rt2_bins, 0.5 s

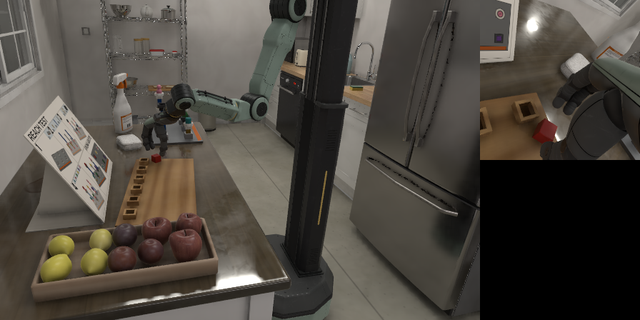R 608 127 976, 4 -6 -100, 58 -81 7, 53, tips 20 20 148, 31 92 150, 8 93 149, -13 49 79. Base. Camera 609 1398 1462, -23 -89 -39, -97 23 4

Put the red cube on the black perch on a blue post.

0 129 128 108 128 126 127 172 128 133 128 128 122 128 128 123 128 128 128 128 128 128 128
